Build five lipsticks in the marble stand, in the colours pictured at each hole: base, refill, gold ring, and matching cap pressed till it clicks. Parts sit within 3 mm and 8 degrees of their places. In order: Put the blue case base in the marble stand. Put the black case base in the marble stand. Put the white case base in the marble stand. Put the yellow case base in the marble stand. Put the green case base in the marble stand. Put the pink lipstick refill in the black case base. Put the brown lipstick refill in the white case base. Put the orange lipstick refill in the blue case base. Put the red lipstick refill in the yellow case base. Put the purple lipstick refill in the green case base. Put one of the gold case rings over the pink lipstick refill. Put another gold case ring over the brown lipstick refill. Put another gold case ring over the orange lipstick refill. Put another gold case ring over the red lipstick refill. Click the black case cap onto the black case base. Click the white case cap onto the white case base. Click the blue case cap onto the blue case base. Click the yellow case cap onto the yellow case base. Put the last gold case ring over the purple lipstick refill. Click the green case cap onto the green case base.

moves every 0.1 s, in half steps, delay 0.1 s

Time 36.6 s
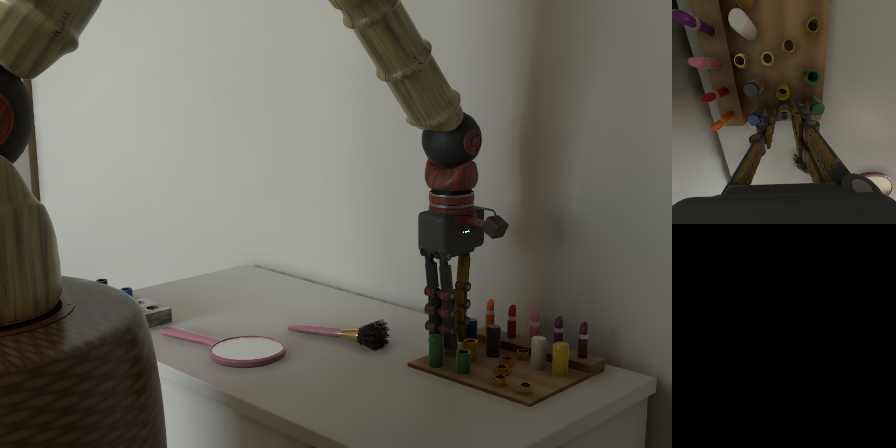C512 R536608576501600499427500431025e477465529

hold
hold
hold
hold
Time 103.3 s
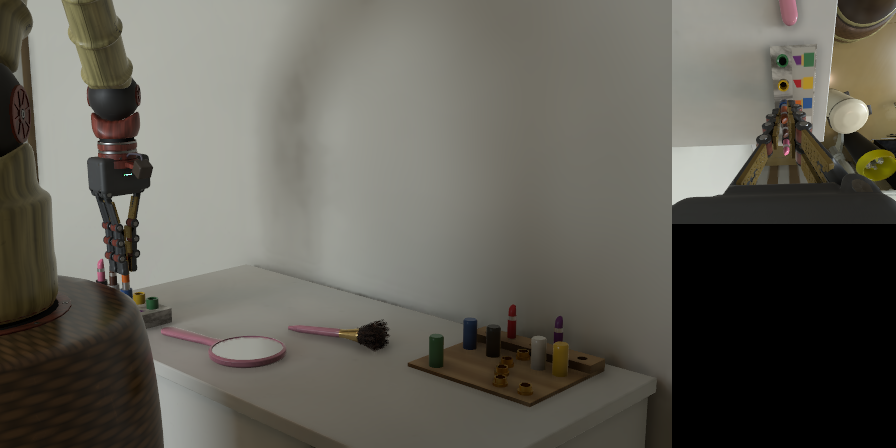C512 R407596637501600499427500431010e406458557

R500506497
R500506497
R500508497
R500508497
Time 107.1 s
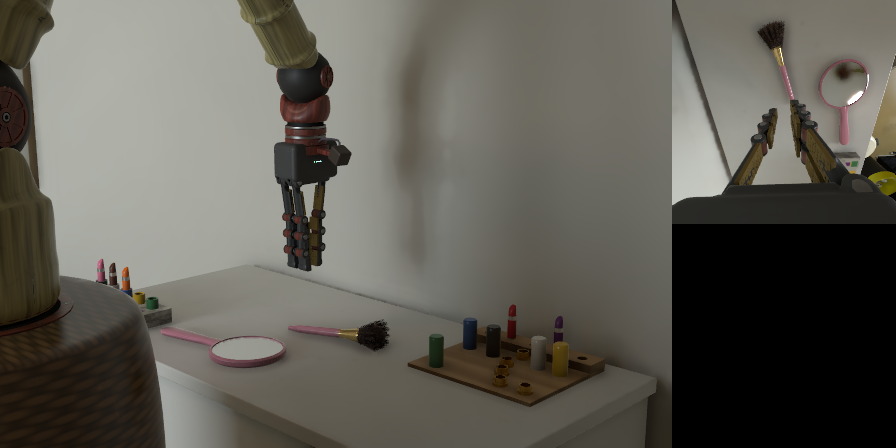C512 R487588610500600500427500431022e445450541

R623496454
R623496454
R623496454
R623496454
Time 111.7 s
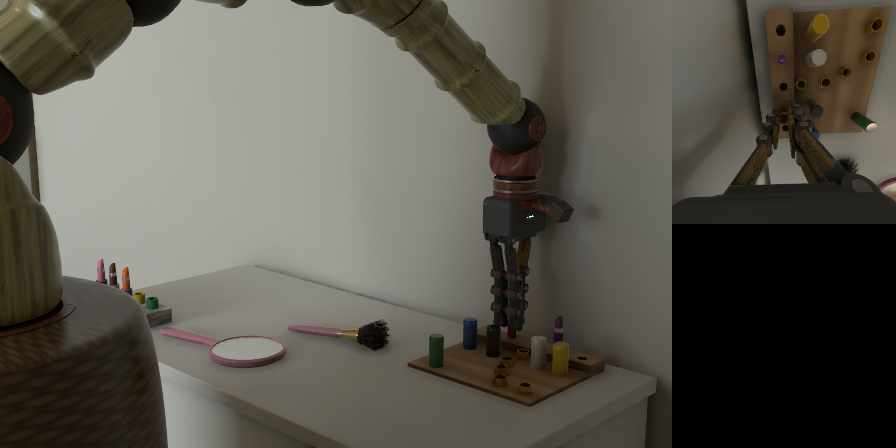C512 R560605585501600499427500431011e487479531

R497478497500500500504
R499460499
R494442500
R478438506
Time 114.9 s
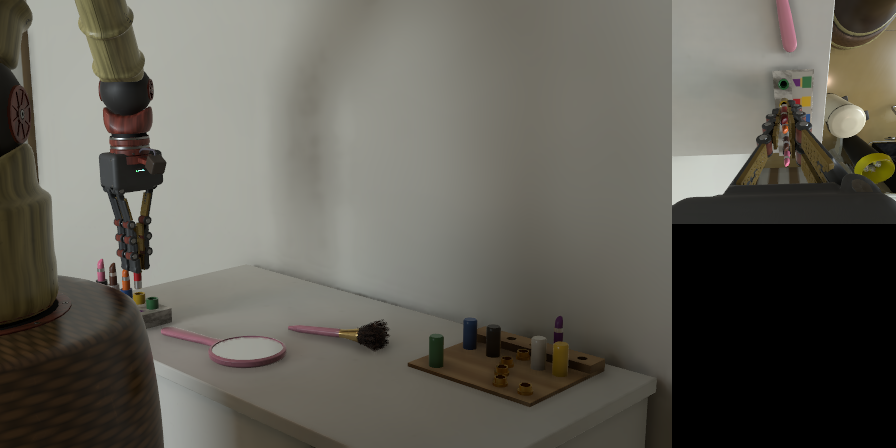C512 R414593630501600499427500431010e410453553

hold
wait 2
R501496496
hold
hold
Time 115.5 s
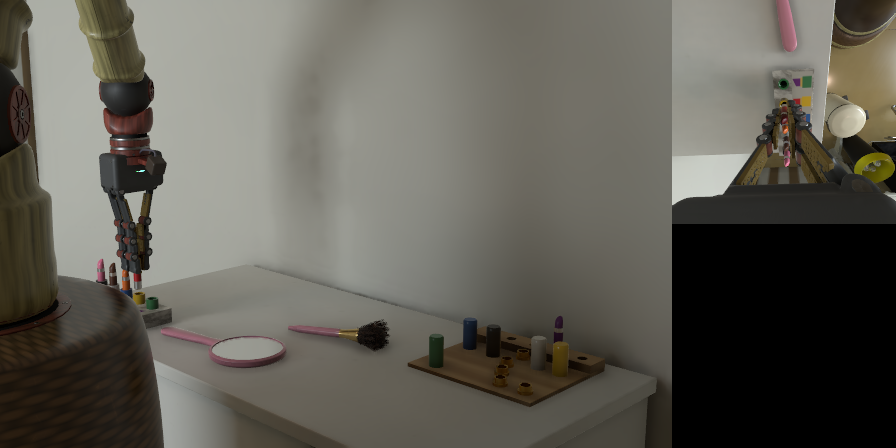C512 R414594630501600499427500431010e410453553

hold
R500498497
R500502497
R500506497
R500506497
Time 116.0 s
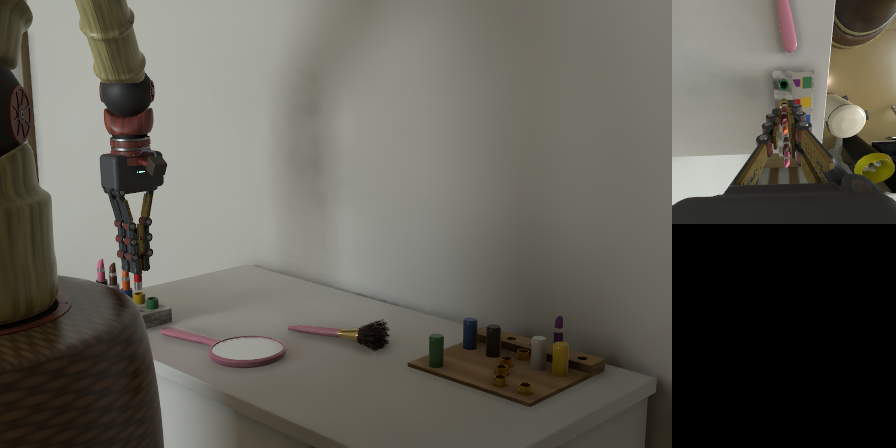C512 R414594630501600499427500431010e410453553

R500506497
R500508497
R500508497
R500508497
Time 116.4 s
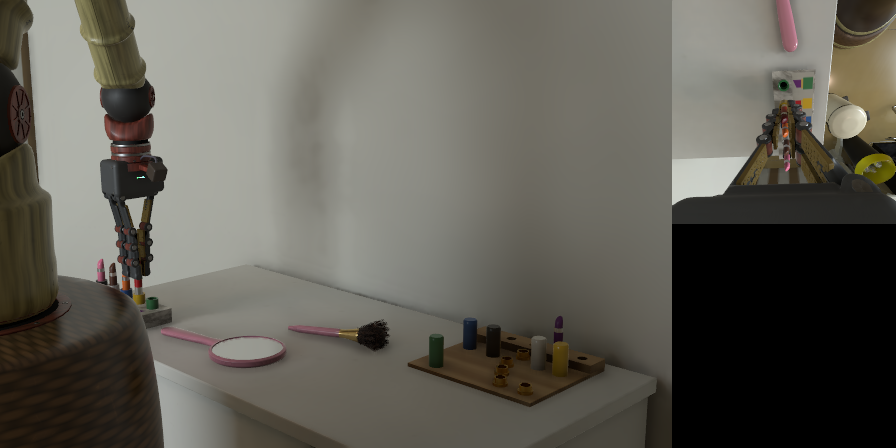C512 R414596630501600499427500431010e410454554

R500506497
R500508497
R500508497
R501508496
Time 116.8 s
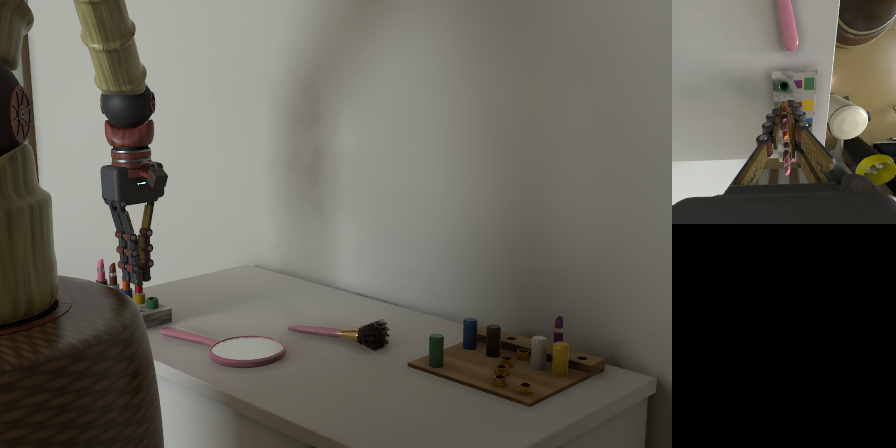C512 R414599630501600499427500431010e410456555

R501506496
R500508497
R500506497
hold
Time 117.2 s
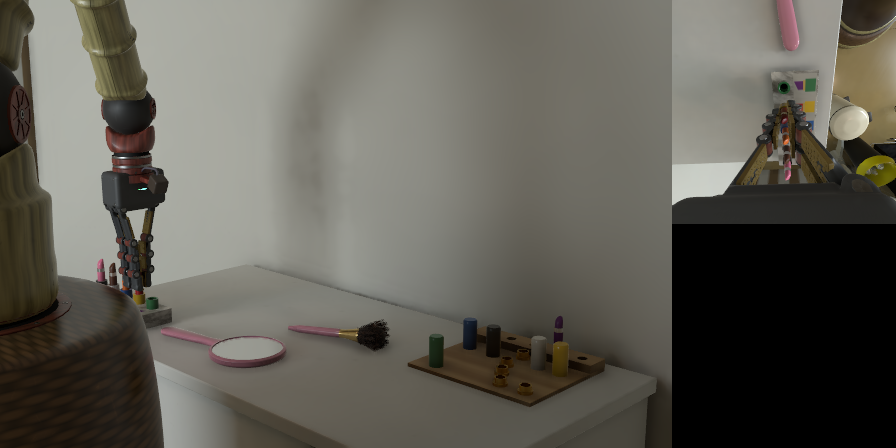C512 R414601630501600499427500431010e410457556

hold
hold
hold
R500496497500500500511
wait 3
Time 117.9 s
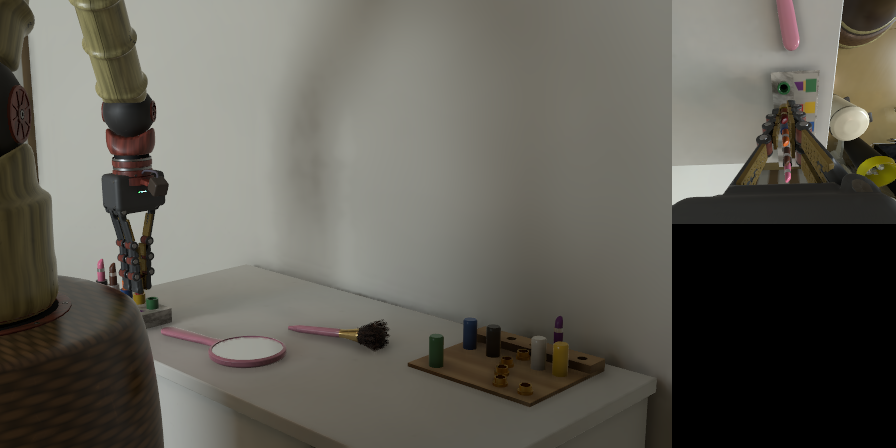C512 R414602630501600499427500431010e410458556

hold
hold
hold
hold
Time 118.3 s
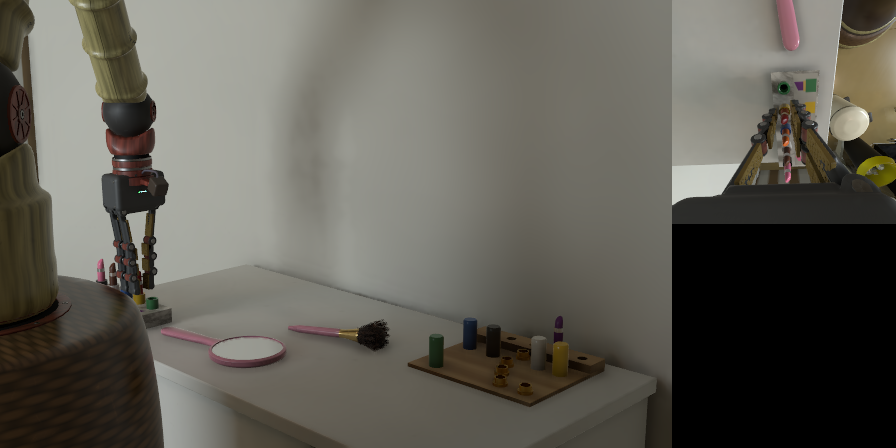C512 R414602630501600499427500431022e410458556

R500494497
R500482497
R500466497
R498442496
R503430494
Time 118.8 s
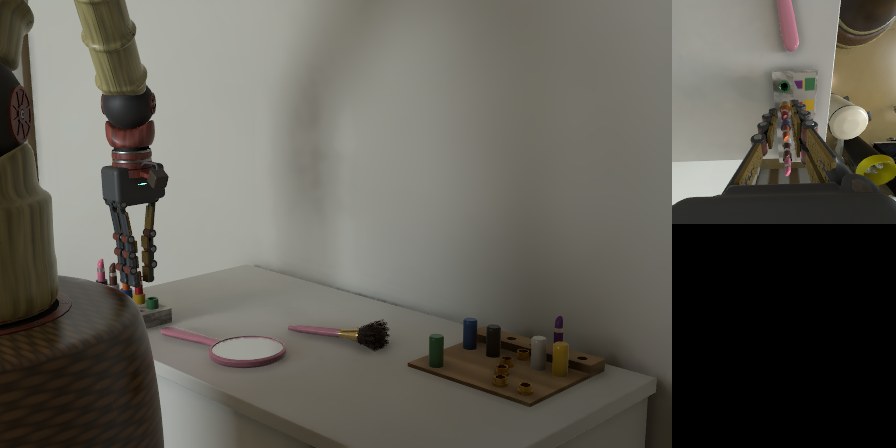C512 R414599630501600499427500431022e410456555

R521436492
R546458480
R580476468
R606486458
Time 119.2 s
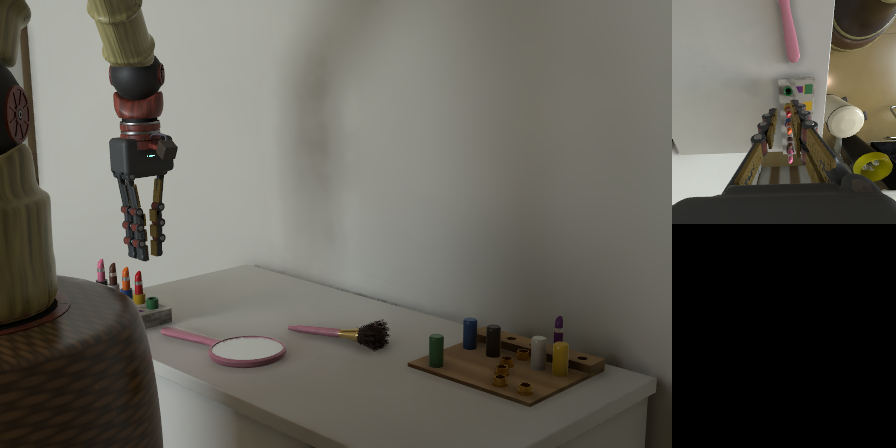C512 R420587627501600499427500431022e412448549

R622492450
R626494449
R627496450
R629498449
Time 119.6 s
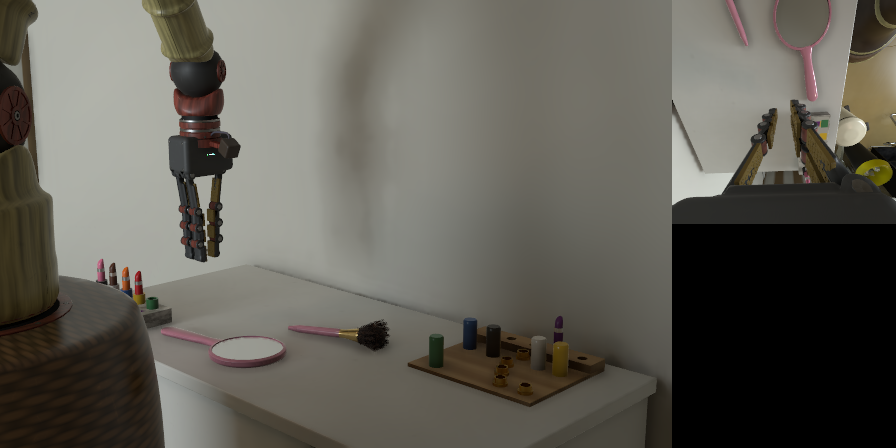C512 R446586618500600500427500431022e424445544

R629496449
R629496449
R629496449
R629498449500500497500
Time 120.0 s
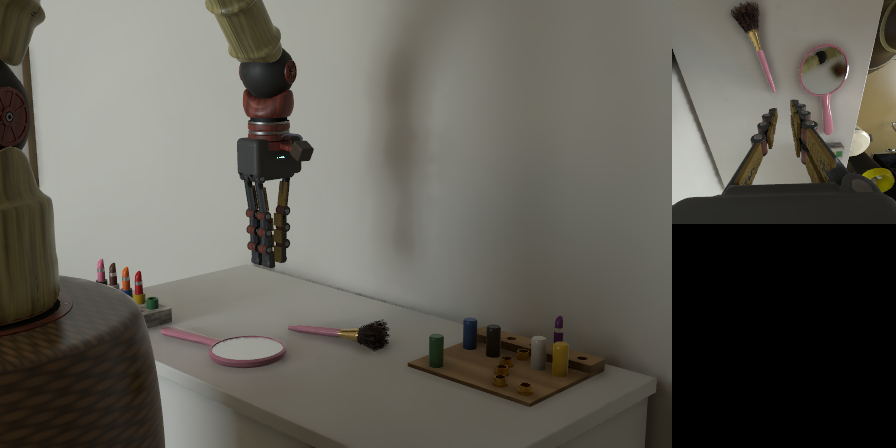C512 R474586607500600499427499431022e438445539

R630496450
R629496449
R630496450
R629498449
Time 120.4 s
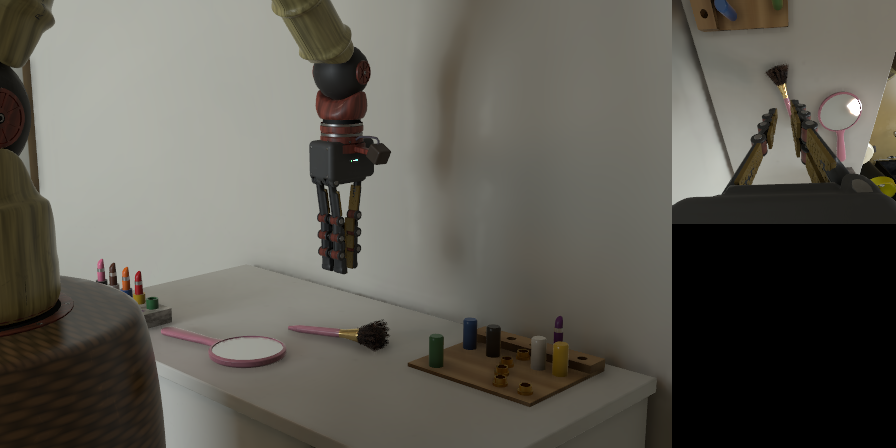C512 R501585597500600500427500431022e451447534

R630498447
R632498448
R630496450
R627498450
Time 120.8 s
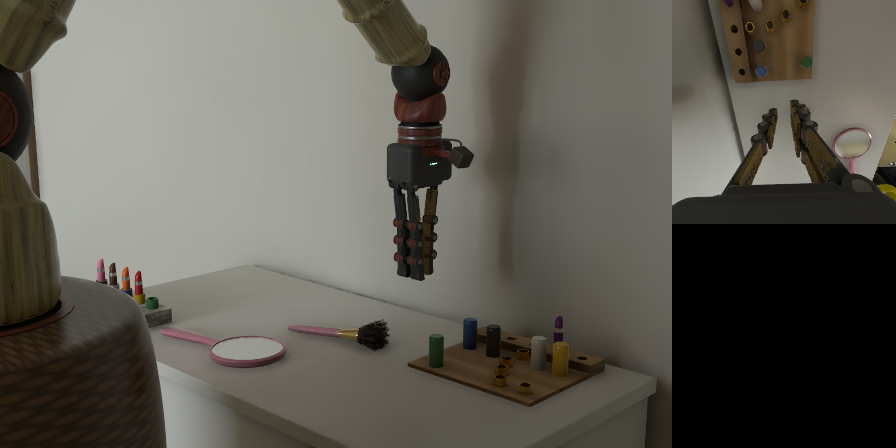C512 R529586587500600500427499431022e466452529

R629496449
R629498449
R623504451
R613514456
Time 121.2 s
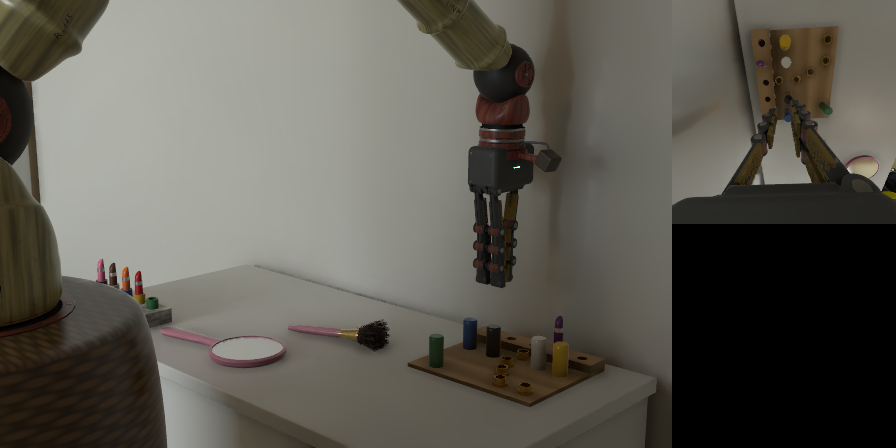C512 R556586576500600500427499431022e480461525

R588524465
R559530476
R527528489
R507518496
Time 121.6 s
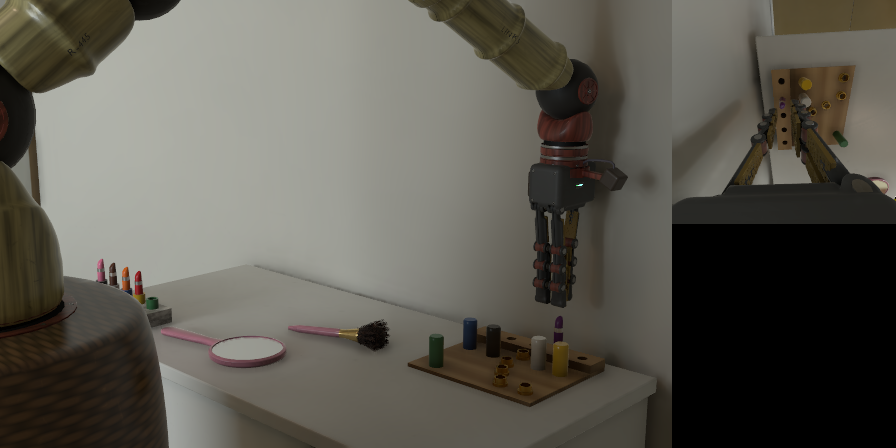C512 R574592570499600499427499432022e492473522

R497506500
hold
hold
hold
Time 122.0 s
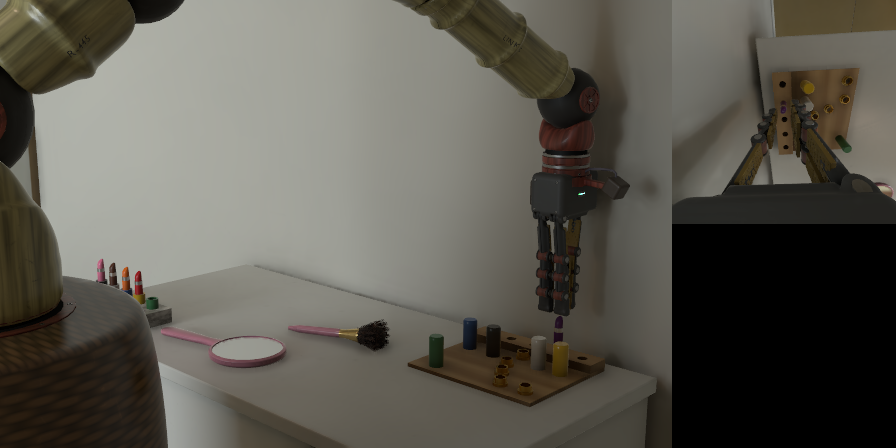C512 R574594570500600499427500432022e493476522

hold
hold
R497496500
R496496502
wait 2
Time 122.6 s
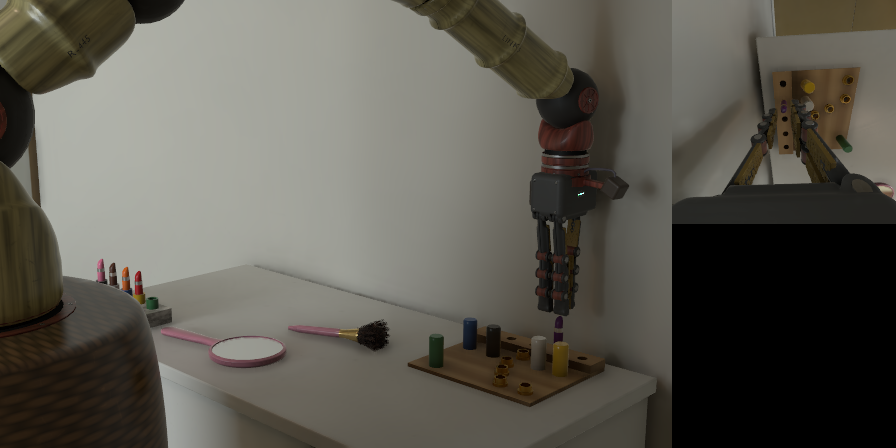C512 R574594570501600499427500432022e492476522

hold
R499502499
R500510500
R499524501
R499532501
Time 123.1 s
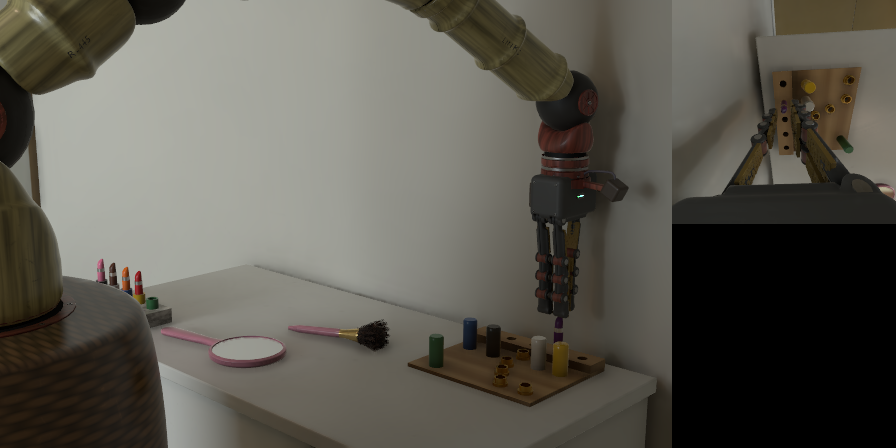C512 R574595570501600499427500432022e493477522

R497536500
R497530497
R497518497
R499508499
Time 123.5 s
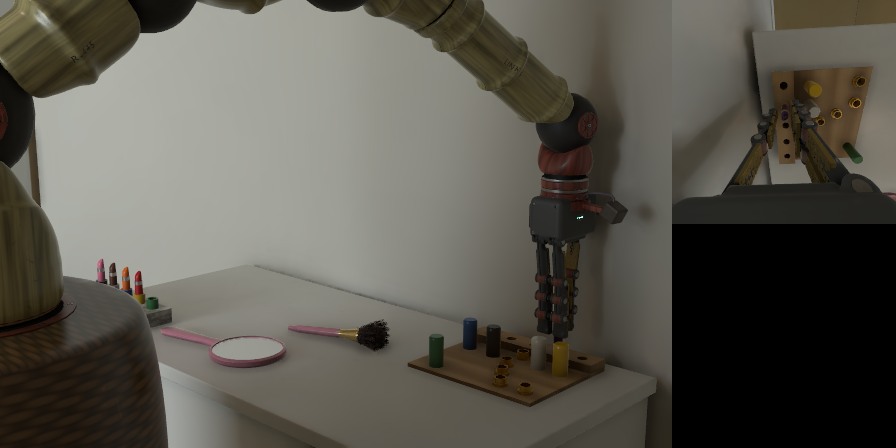C512 R574602571500600499427500432022e494481523

hold
hold
hold
R496498499500500500486
hold
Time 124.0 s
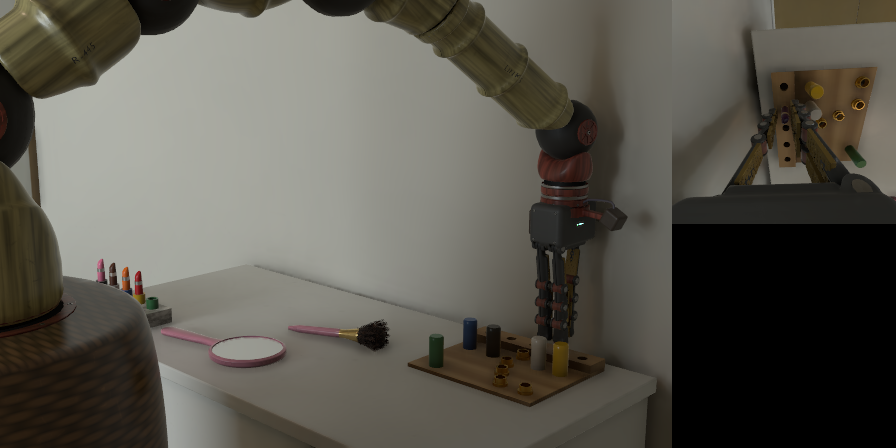C512 R574604571501600499427500432022e495482524

hold
R499496499
hold
hold
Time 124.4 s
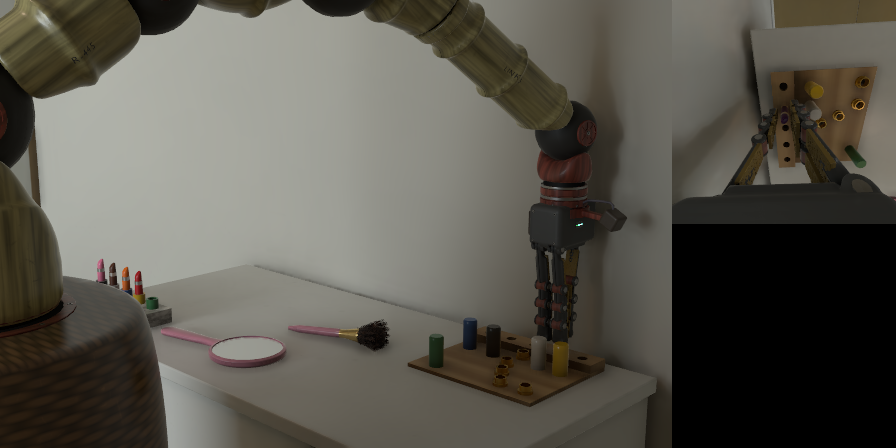C512 R574605571500600499427500432020e495482524

hold
hold
R499494499501500499496
R499482499501500499504
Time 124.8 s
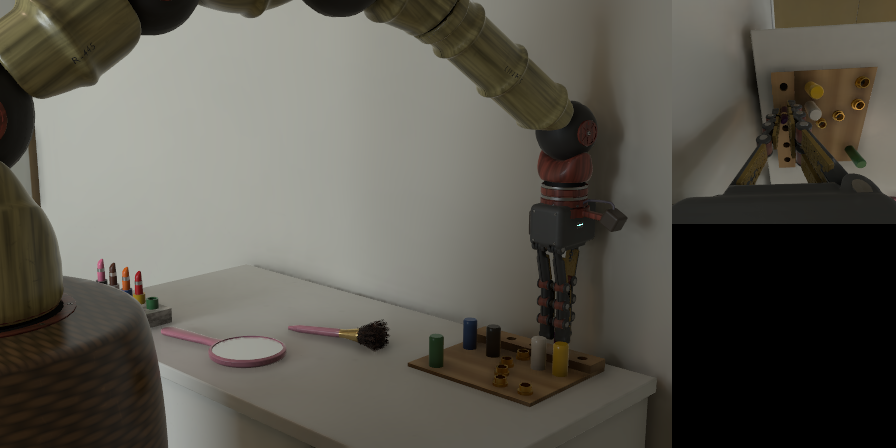C512 R574605570500600499427500432011e495483524

R496466499500500500500
R492446500
R483436503
R458442512
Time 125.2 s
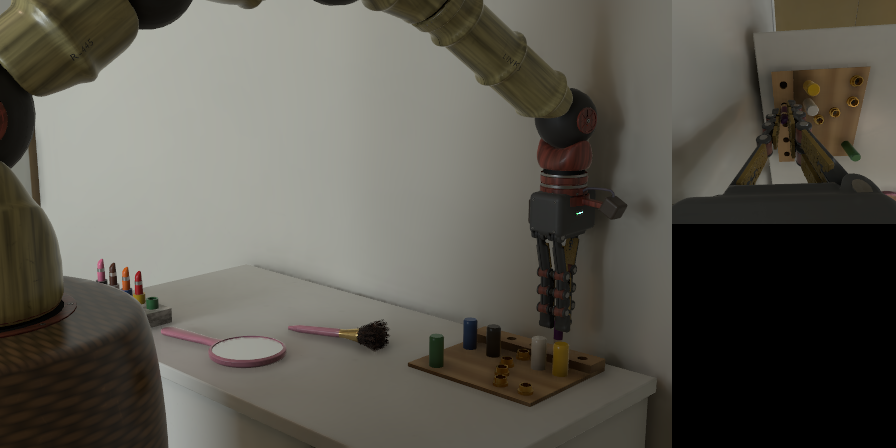C512 R573599570501600500427500432011e493478523

R427458525
R396476537
R377484543
R367492545
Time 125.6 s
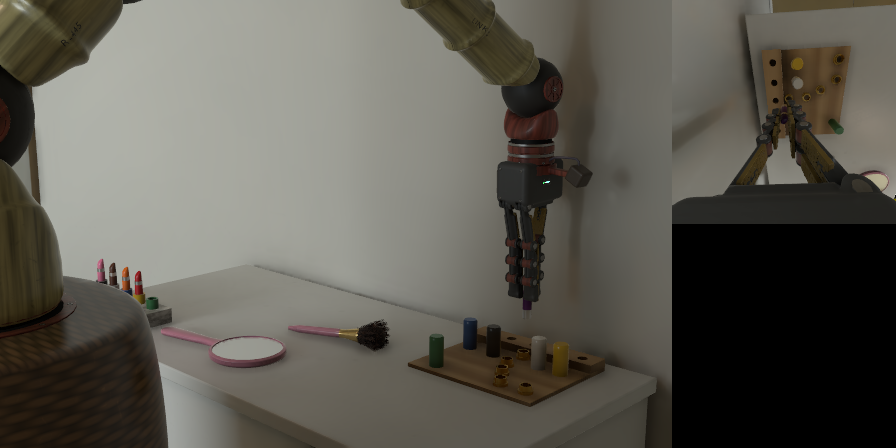C512 R560590575501600500427501432011e484466524

R367494545
R370498544
R371498543
R371498543
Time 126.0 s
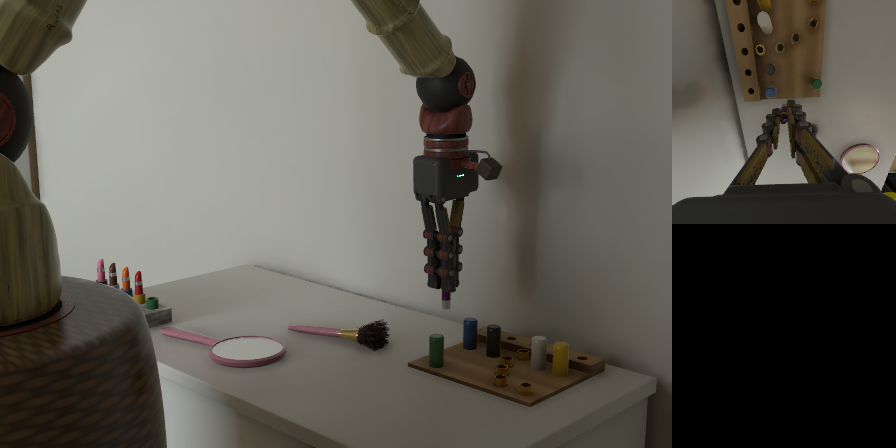C512 R532589585502600500427501432011e469455529

R371496543
R371496543
R371496543
R370498542
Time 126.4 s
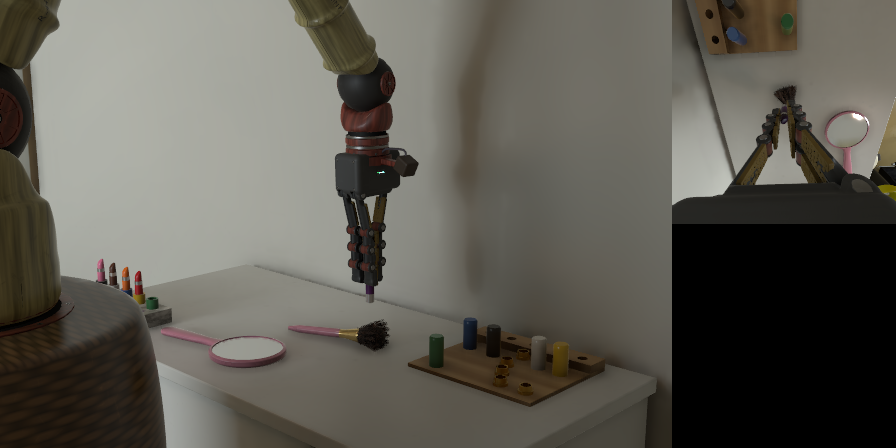C512 R508589593502600499427501431011e455449533

R371498543
R371496543
R371496543
R371496543
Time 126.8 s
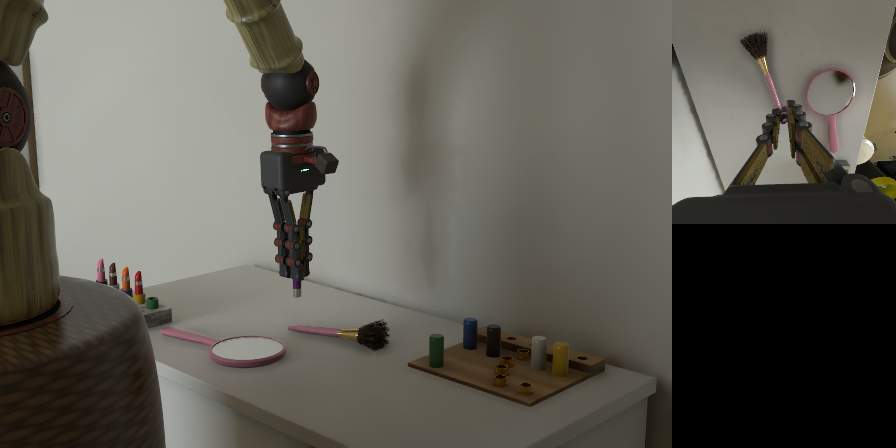C512 R480590602502600499427501431011e441446537

R370496544
R370496544
R371498543
R374498543
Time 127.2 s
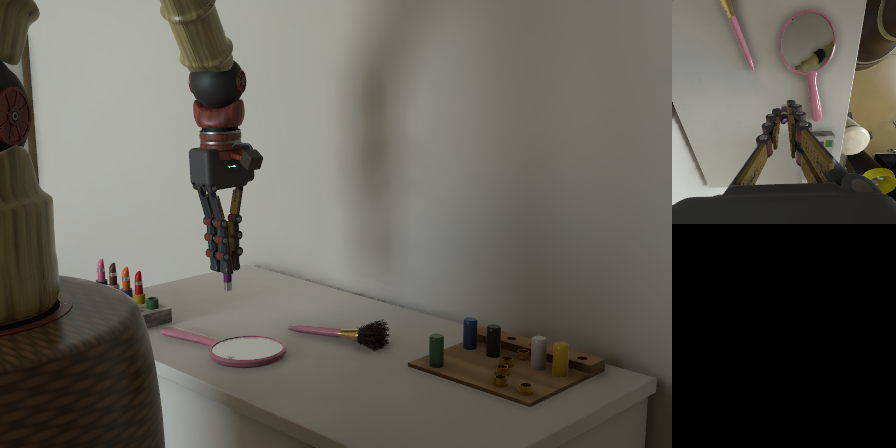C512 R453589612502600499427501431011e427445542

R382498540
R406504532
R435512521
R466514512
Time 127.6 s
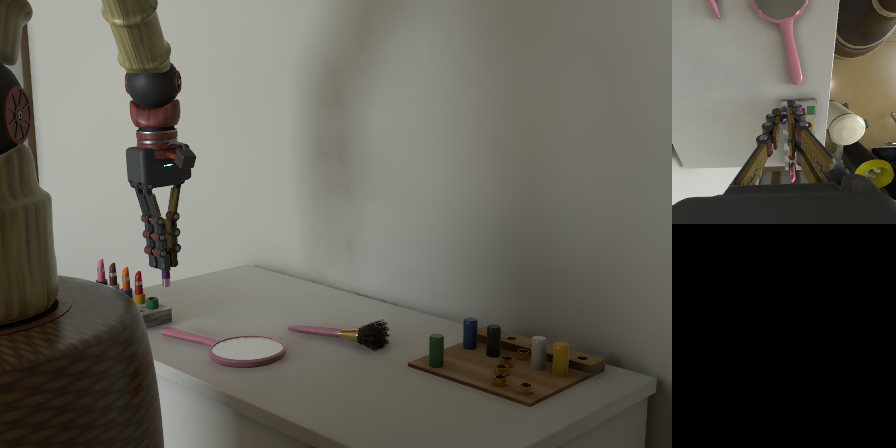C512 R425590621502600499427501431011e415447546

R487512505
R499506499
hold
hold
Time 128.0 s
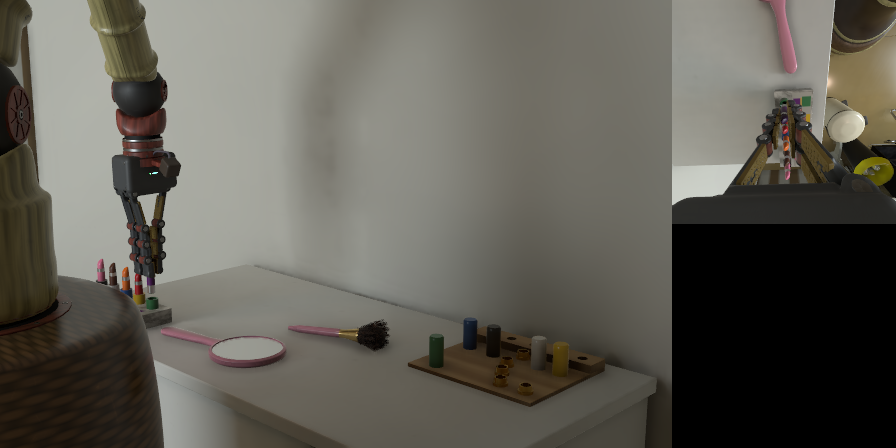C512 R420593623501600499427500431011e413449549

hold
hold
hold
R503496497
hold
